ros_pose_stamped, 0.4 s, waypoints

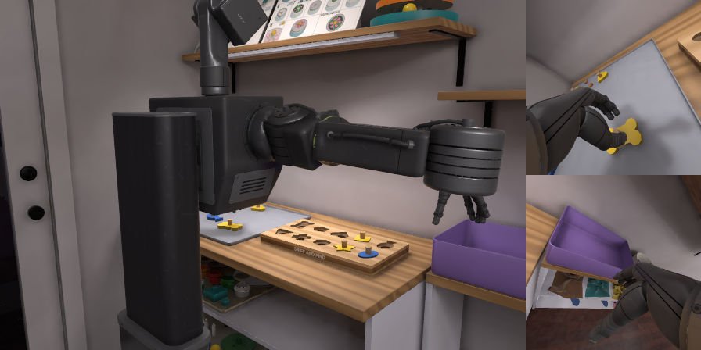R 401 -399 218, 0 1 -100, 85 -52 0, 81, tips 13 -10 103, 18 89 104, 3 90 105, -11 90 102, -24 88 86. L 458 401 88, 0 -1 -100, -89 -46 0, 29, tips 13 -19 104, 20 -60 105, 6 -60 105, -8 -34 55, -18 -33 50. Base. Camera -526 -718 480, 70 69 -18, 70 -71 -1
right_pose: {position: {x: 0.4012, y: -0.3989, z: 0.2181}, orientation: {x: -0.872, y: -0.489, z: -0.002, w: 0.002}}
right_gripper: {position: 0.0806}
right_thumb: {thumb_x: 0.0126, thumb_y: -0.0104, thumb_z: 0.1033}
right_index: {index_x: 0.0177, index_y: 0.0890, index_z: 0.1043}
right_middle: {middle_x: 0.0033, middle_y: 0.0896, middle_z: 0.1053}
right_ring: {ring_x: -0.0105, ring_y: 0.0899, ring_z: 0.1022}
right_little: {little_x: -0.0237, little_y: 0.0878, little_z: 0.0858}
left_pose: {position: {x: 0.4579, y: 0.4014, z: 0.0875}, orientation: {x: 0.854, y: -0.520, z: 0.003, w: 0.001}}
left_gripper: {position: 0.0289}
left_thumb: {thumb_x: 0.0126, thumb_y: -0.0188, thumb_z: 0.1041}
left_index: {index_x: 0.0198, index_y: -0.0601, index_z: 0.1055}
left_middle: {middle_x: 0.0057, middle_y: -0.0605, middle_z: 0.1051}
left_ring: {ring_x: -0.0080, ring_y: -0.0340, ring_z: 0.0552}
left_little: {little_x: -0.0177, little_y: -0.0331, little_z: 0.0498}
base: {forward: 0.0000, left: 0.0000, turn_left: 0.000}

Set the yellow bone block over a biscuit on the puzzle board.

right_pose: {position: {x: 0.4015, y: -0.3991, z: 0.2180}, orientation: {x: -0.872, y: -0.489, z: -0.002, w: 0.002}}
left_pose: {position: {x: 0.4550, y: 0.4393, z: 0.0587}, orientation: {x: 0.890, y: -0.455, z: 0.002, w: -0.001}}
left_gripper: {position: 0.0291}
left_thumb: {thumb_x: 0.0127, thumb_y: -0.0186, thumb_z: 0.1042}
left_index: {index_x: 0.0196, index_y: -0.0605, index_z: 0.1054}
left_ring: {ring_x: -0.0080, ring_y: -0.0341, ring_z: 0.0553}
left_little: {little_x: -0.0174, little_y: -0.0334, little_z: 0.0490}
base: {forward: -0.0006, left: 0.0003, turn_left: 0.000}
